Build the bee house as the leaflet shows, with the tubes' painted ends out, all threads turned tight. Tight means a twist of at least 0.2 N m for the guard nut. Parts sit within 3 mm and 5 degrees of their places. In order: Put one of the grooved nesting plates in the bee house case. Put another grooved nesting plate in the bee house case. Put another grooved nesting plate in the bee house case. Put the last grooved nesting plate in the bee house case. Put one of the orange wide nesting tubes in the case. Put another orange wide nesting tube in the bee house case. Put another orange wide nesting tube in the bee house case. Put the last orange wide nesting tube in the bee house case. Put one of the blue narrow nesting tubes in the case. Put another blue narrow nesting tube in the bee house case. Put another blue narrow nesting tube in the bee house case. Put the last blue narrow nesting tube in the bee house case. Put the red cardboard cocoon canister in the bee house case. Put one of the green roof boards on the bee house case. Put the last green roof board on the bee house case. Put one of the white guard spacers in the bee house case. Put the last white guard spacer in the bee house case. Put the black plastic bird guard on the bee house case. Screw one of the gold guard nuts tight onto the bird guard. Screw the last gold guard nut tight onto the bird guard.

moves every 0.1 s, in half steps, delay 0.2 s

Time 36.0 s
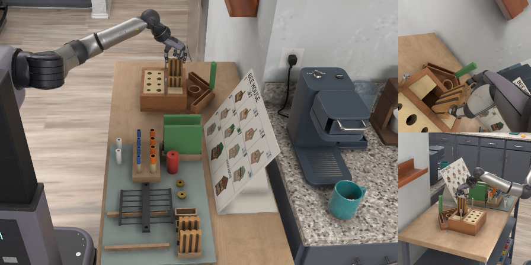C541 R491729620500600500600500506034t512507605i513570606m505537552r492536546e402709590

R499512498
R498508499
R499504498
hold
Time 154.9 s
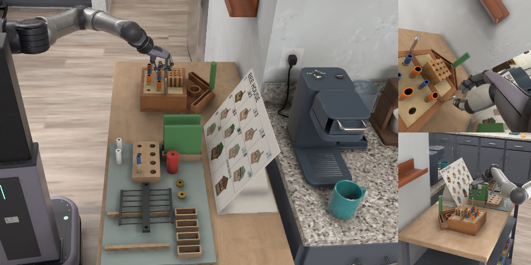C541 R479726595506600501597494522019t512524604i520555605m506556606r492534555e399697637

R521500360499534502500
R515500360499534502500
R504502359499534502500
R496502361499536502500
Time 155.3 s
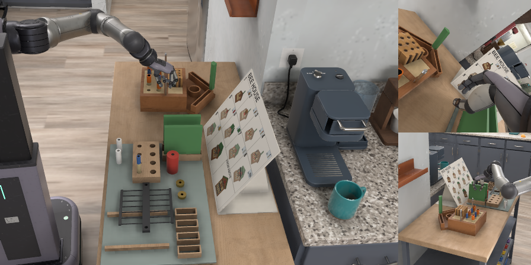C541 R484726572505600500600495501019t512524604i520555605m506556606r492534555e414696629

R485502362499536502500
R476502363501534502500
R465500364501534502500
R458500367499534502500
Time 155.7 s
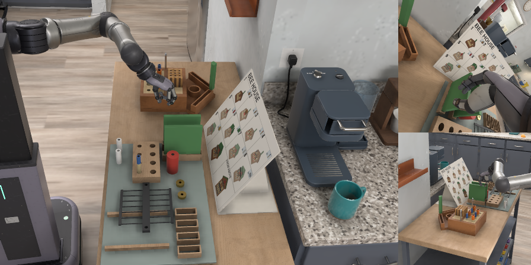C541 R483727545503600499597497478019t512524604i520555605m506556606r492534555e429692615

R450500368499534502500
R447502369499534502500
R445506371501534502500
R449520378501536502500
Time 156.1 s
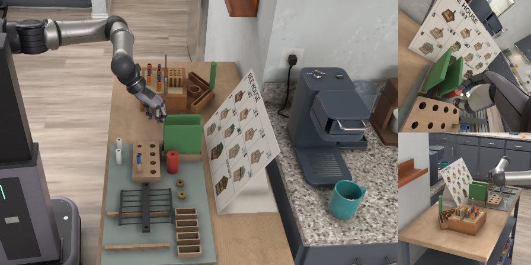C541 R476727525502600499592498461019t512524604i520555605m506556606r492534555e436690605

R456546397501536502500
R466564425499534502500
R479564458500526500500
R491548483500518500500
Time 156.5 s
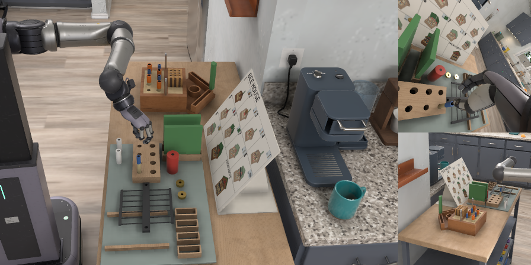C541 R467733504500600500580500440019t512524604i520555605m506556606r492534555e442687588

R495528494
R499512498
hold
hold
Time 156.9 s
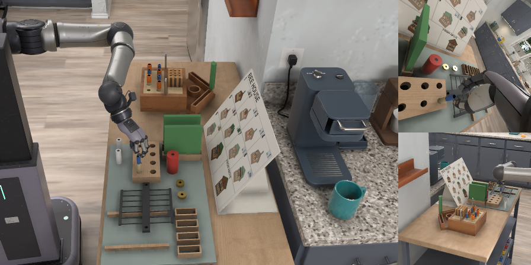C541 R466740502500600500575500434019t512524604i520555605m506556606r492534555e442687587

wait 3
R497516497
R497532497t500504500i500495500m500495500
R497544497t500505500m500494500
R499542498i500494500m500494500
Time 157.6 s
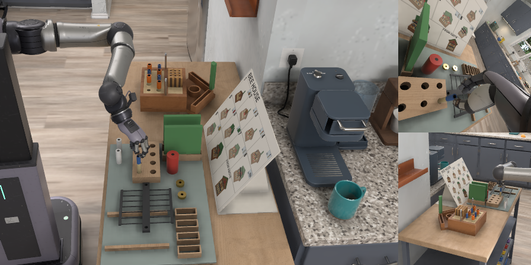C541 R466741502500600500575500434019t512524604i520555605m506556606r492534555e442687587

R498530499t500504500i500494500m500494499
Rt500504500i500494500m500494500
Rt500499500i500497500m500494500
Rt501504499i499497499m500499499
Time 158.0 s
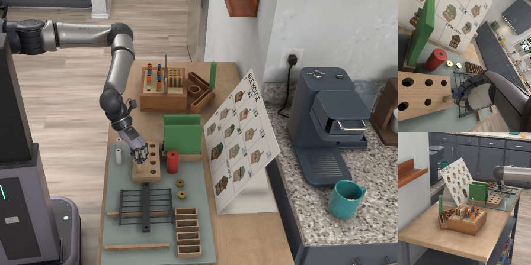C541 R466747501500600500575500434009t512528605i520549606m506549606r492534555e443687586

R499502498t502509497i499496498m499499498r500500498
R499498498t502513496i499496498
R499482498t502511497m500498499r500500497
R497464497i499492497m500497499
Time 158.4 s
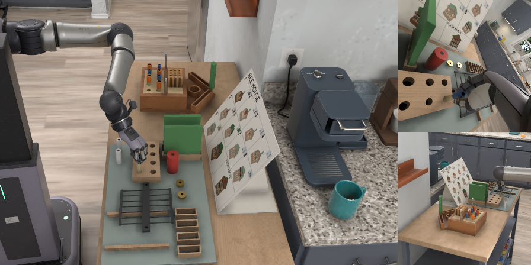C541 R466748502500600500575500434006t512528605i520547606m505546605r492534555e443687586

R497452497i498491497r500500498
R497452497t502509497r500500498
R499466498r500500498
Rt502510497i498491497r500500498
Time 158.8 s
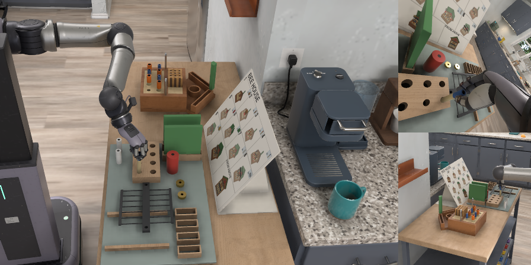C541 R466743502500600500575500434004t512530604i521549606m505545604r492534552e442687587

R499496498500500500500r500500498
Rr500500498
hold
R498496499
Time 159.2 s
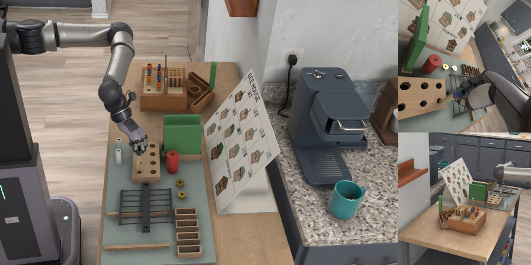C541 R466739501500600500575500434003t512531604i520548606m505545604r492534550e442687587

R499482502i498490496r500501499
R503464511498500501500
R510454543
R518456579495500503500
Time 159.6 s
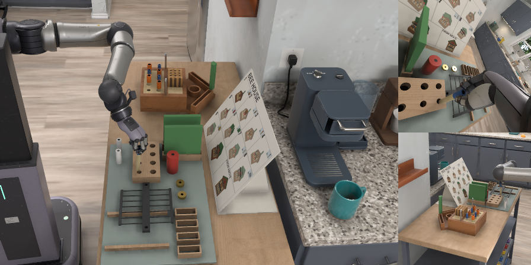C541 R466737502500600500575500434003t512530604i521548606m505545604r492535548e442687588

R526468610r500501499
R529478626495500503500
R530486630t504511497m500499500
R530488632495500503500
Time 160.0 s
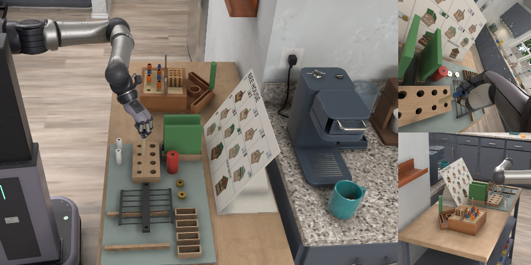C541 R470730516499600497575499434003t511530604i521547606m505545604r492536547e438689600

R523490634
R518490637495500503500e411528588
R509490638e408526577
R503488637495498503500e404526569
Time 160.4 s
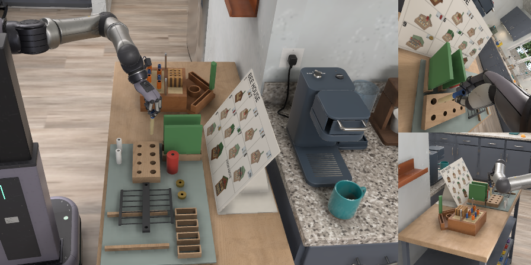C541 R475728539498600494575498434003t511531604i521548606m505545605r492536547e426694619

R495490636497498503500e405520559
R489488636497500503500e404520551
R482488637497500503500e404516542
R476488635495500503500e407518533
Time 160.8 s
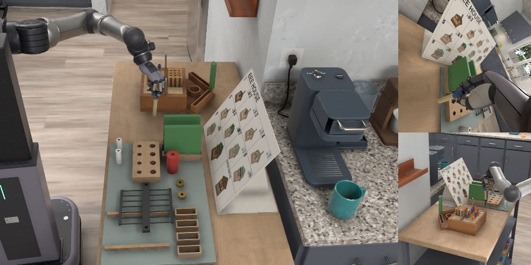C541 R475726567496600491576497435003t511531604i521548606m505545605r492536547e405699634

R473490634e413516524
R471492631495500503500t505511496i497490496e420516518
R473500626e432516511
R475512612497500503500e446516505
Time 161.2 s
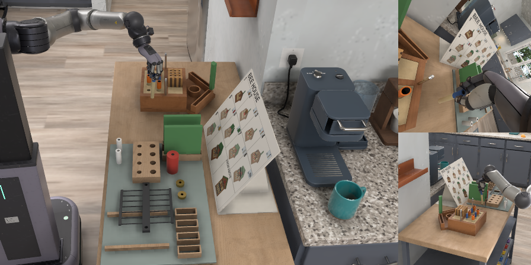C541 R472725588495599489576497435003t511531604i521548606m505545605r492536547e392701638

R483526578497500503500
R490536541
R496530513
hold
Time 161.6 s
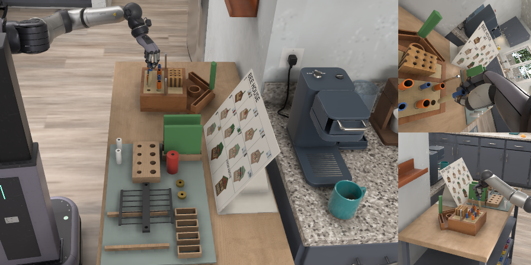C541 R468727606493599486576496435003t512531604i521548606m505545605r492536547e381704640

R499504498
hold
hold
hold
hold
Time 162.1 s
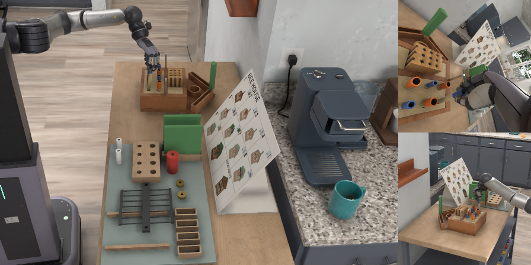C541 R468730607493599486576496435003t512531604i521548606m505545605r492536547e380705639

R499502498497500503500
R501508498493500504500
R503508503493500504500
R505506504498500501500
R497502497508500494500
R486504485517500484500e479506500
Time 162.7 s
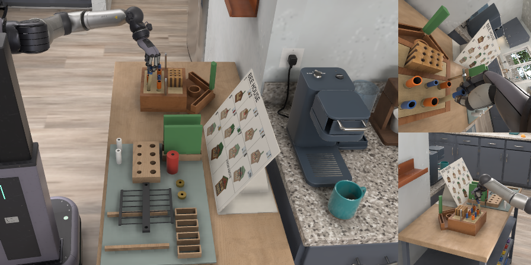C541 R468731607491598483576496435003t512531604i521548606m505545605r492536547e380706639

R476504474523500478500e465510500
R475506472523500478500e465510498
R482502478517500484500
hold
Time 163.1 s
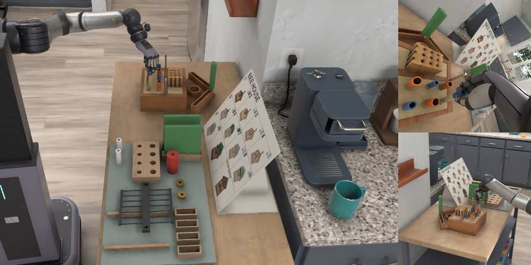C541 R466732605499600492575495435003t512531604i521548606m505545605r492536547e376707639

hold
R499500498
hold
R499502498
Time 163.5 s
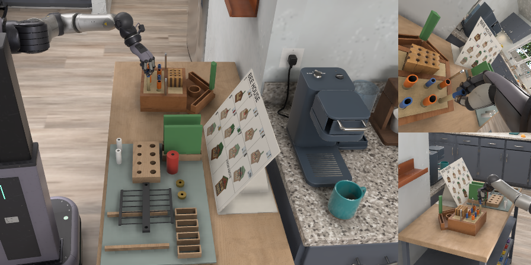C541 R465733604504600498575495434003t512531604i521548606m505545605r492536547e374707639

R499520498
R499540498
R496556499e493528489
R496560499t503508497i498492497m501500500e491532489
R497550497t501503499i499497499m500499500e495528490
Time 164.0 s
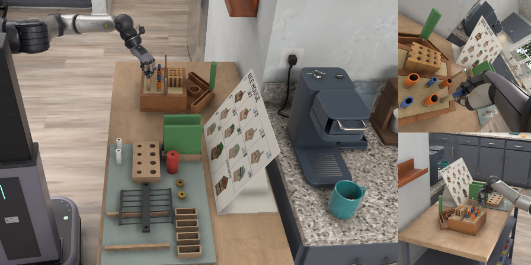C541 R465737604504600498575495434003t512531604i521548606m505545605r492536547e373709638

R497536497502500499500t500499500i500501500m500501500
R499518498t500498500i500502500m500502500
Rt500497500i500503500m500504500
R499500498500500500500t500496500i500504500m500505500
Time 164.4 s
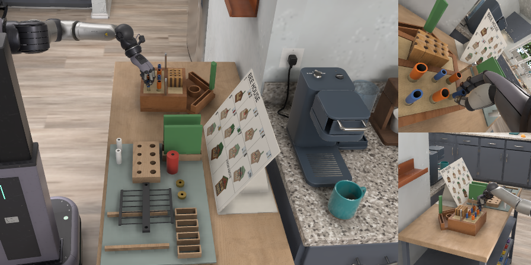C541 R465745604504600498575495434005t512529604i521549606m505545605r492536547e372712637

Rt500494500i499506499m500508500r500499504
Rt501496500m500507500r500498505
Rr500498506
R499490498i500501500r500499505
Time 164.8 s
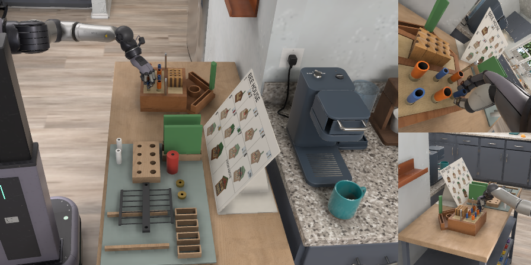C541 R465746604505600498575495434016t512524604i520554605m505552605r492535549e372713637

R499472498
R502448488t500492500i500507500m500508500r500500502
R511426470500498500500t500484500i500515500m500516500e536472511
R525422443500496500500r500500501e562470508
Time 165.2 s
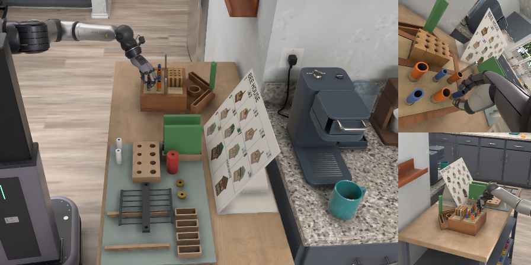C541 R465745604505600498575495434020t513523604i520556605m505555605r492534554e372712637

R541442412501494502500e592476500
R552464388501494502500e614476490
R558480375501494502500e623482478
R557482373500494500500e625482466
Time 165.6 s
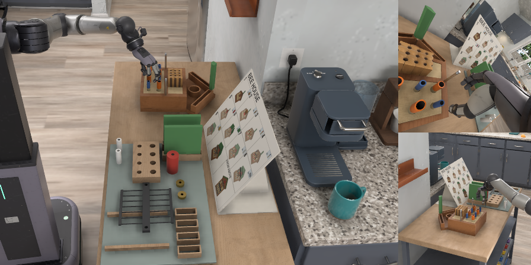C541 R469733596504600498577496436049t513509604i520570605m505570605r492534555e381707639

R553482372500494500500e624482454
R551482371500494500500e622482442
R548482368e616478434
R542482366500496500500e610474424
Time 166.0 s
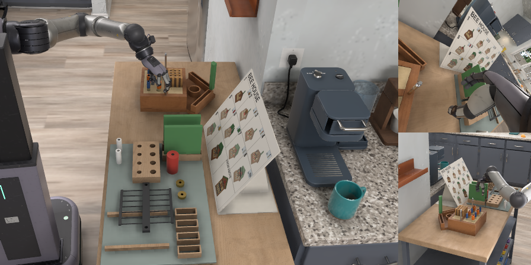C541 R480729572503600499579497439051t513507604i520571605m505571605r492534556e407702631

R536482365500494500500e602472418
R528480364502494501500e593470411
R522480363500494500500e585468402
R518482361500496500500
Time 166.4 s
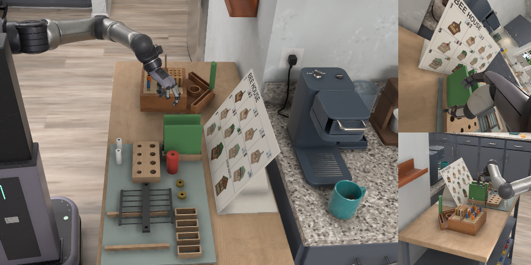C541 R487727552502600499581498441051t513507604i520571605m505571605r492534556e422699622

R515484360500496500500
R512502368500494500500
R510536384500494500500
R505574414500494500500
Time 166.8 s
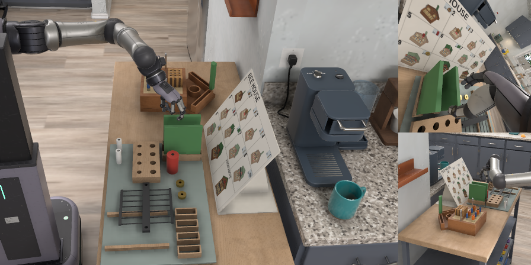C541 R492723525501600500583499444051t513507604i520571605m505571605r492534556e438691599

R502602451500494500500
R499606481
R499588498499496502500
R498558501
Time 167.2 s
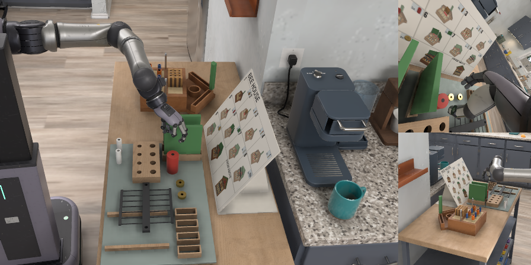C541 R493733512501600500585500447051t513507604i520571605m505571605r492534556e442688590

R498530499
R497512497
hold
hold
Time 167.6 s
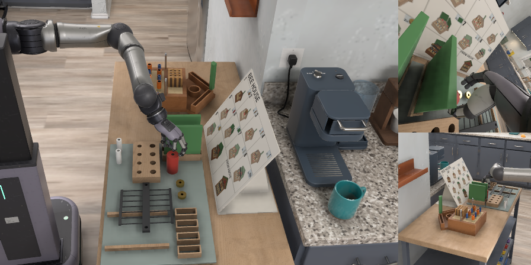C541 R493745512500600500586500448051t513507604i520571605m505571605r492534556e442688588

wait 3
R498514499
R498528499501500498500t500506500i500495500m500496500
R498540499t500507500m500495500
R498538499i500494500
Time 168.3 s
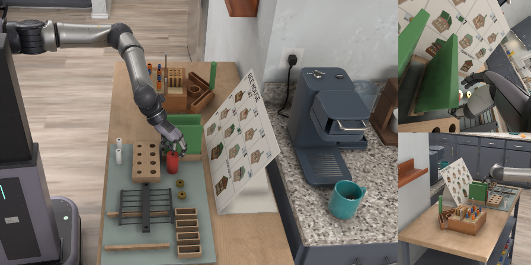C541 R493746512500600500586500448051t513507604i520571605m505571605r492534556e442688588

R498526499t500505500i500495500m500495500
Rt500504500i500495500m500495500
R497504497i500495500m500495500
Rt500499500i499500500m500495500
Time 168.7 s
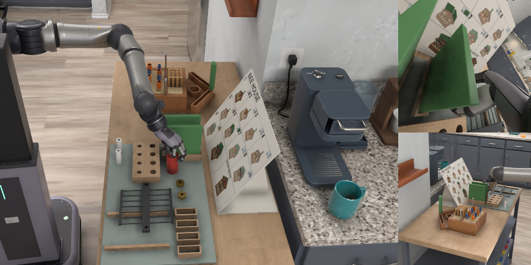C541 R493753512500600500586500448039t513514604i520565605m505566605r492534556e442688586

Rt500504500i499499500m500499500
R499498498t500510498i499496499m500497499r500500498
R498482499t501514498i500495499m500497499
R499458498t500509499r500500497
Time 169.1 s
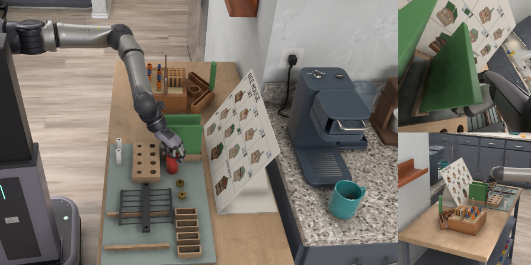C541 R493753512501600500586500448037t513513604i520563605m505562605r492534556e442688586

R497422497t501510499i500494500m500495499
R497394497m500494499r500500498
R496374499i499494499r500500498
R496366499t501511498r500500498
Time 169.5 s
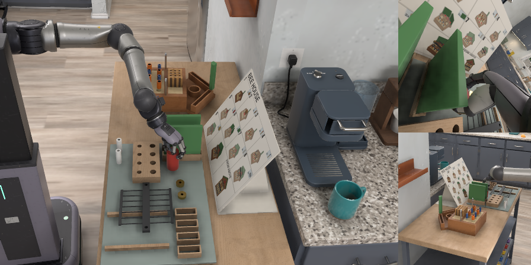C541 R493747512501600500586500448035t513516604i520563605m505563605r492534553e442688588

R498368499t501513497i499493498m500494498r500500498
R499376498t501515497r500500498
R499400498r500500498
R497426497m500494498r500501498
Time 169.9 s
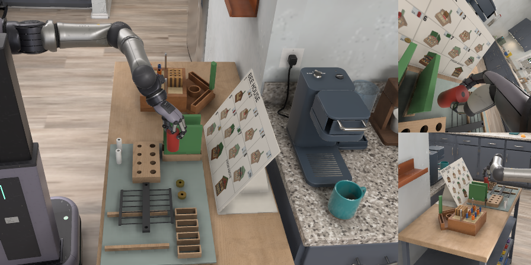C541 R493725512501600500586499448034t513516605i520562605m505562605r492534551e442688589

R497458497
hold
hold
Rr500501499
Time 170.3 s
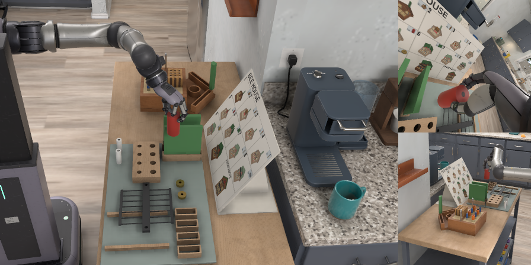C541 R493710512500600500586500448034t513516604i520562605m506562605r492535548e442686587

hold
R499496498
R499482502
R500468513
R505470545
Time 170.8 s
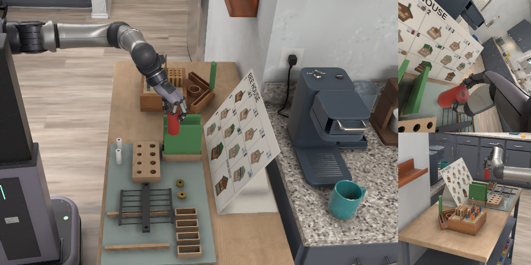C541 R493709512500600500586500448034t513516604i520562605m506562605r492536547e442686586

R511484583
R518506614
R520522627
R519532631
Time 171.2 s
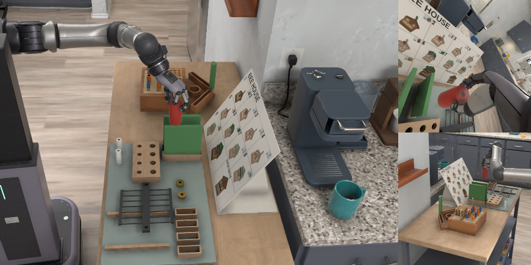C541 R495706524501600500586499448034t513516604i520562605m506562605r492536547e440689594

R520534629
R519534631
R519532631501500502500
R519532631e452536555
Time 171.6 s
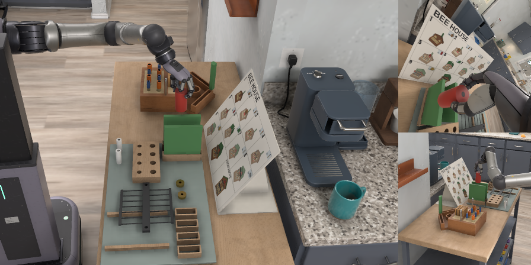C541 R498711544501600500586499448034t513516604i520562605m506562605r492536547e435695605

R519532631
R520534629
R520534629
R519532631e464520529
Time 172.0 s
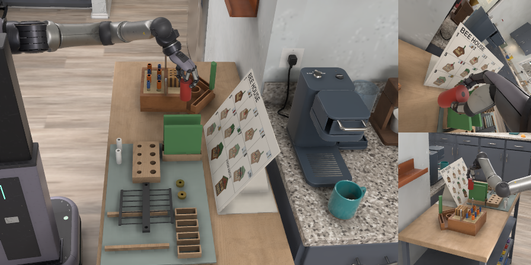C541 R502716567500600500586500448034t513516604i520562605m506562605r492536547e426701616

R519532631e468520522
R519532631e476516516
R520534629500500500500e484506512
R520536629e489502507
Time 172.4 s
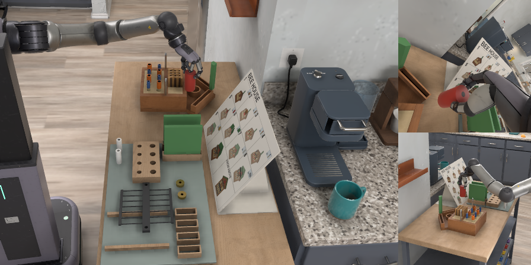C541 R506722591499600500586501448034t513516604i520562605m506562605r492536547e419705622

R519544625e499498502
R515564605e502510494
R510580578
R506578543
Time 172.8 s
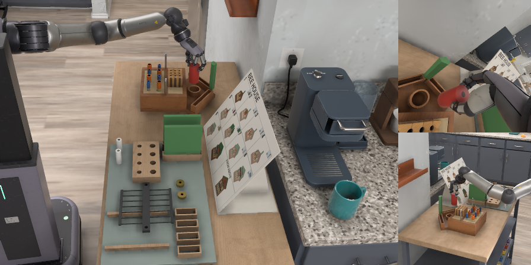C541 R510731615499600499585501448034t513516604i520562605m506562605r492536547e416706624

R501562519
R499536504
R497516497
hold
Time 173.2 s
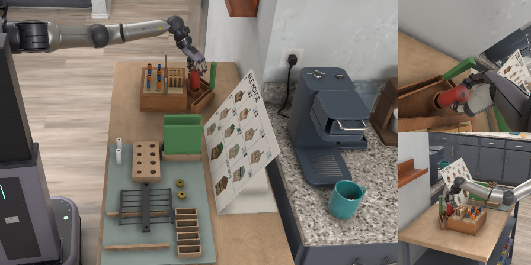C541 R511742621499600500586501448034t513516604i520562605m506562605r492536547e416709623

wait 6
R497496497
hold
hold
hold
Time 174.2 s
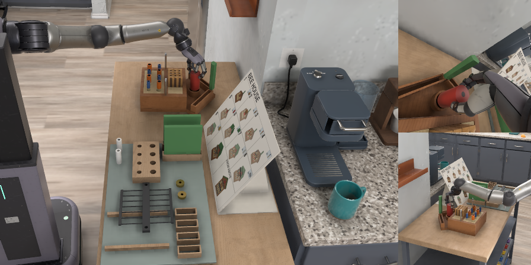C541 R511743621499600500586501448034t513516604i520562605m506562605r492536547e415709623

R497498497499500502500
R497502497
R497504497498500501500
R497508497
R497510497
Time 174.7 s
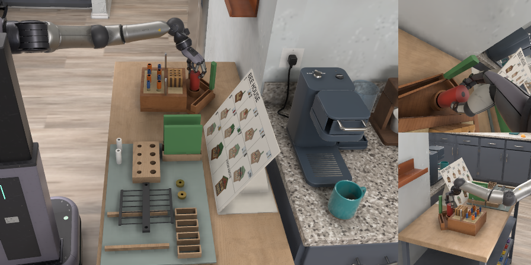C541 R511743621499600500586501448034t513516604i520562605m506562605r492536547e416709623

R497512497
R497514497
R497514497
R497512497
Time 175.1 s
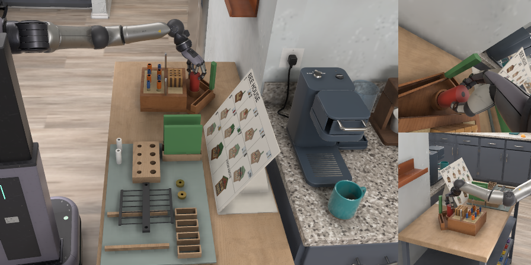C541 R511745621498600499586501448034t513516604i520562605m506562605r492536547e416710623

R497512497
R499512498e508510488
R499512498
R497510497
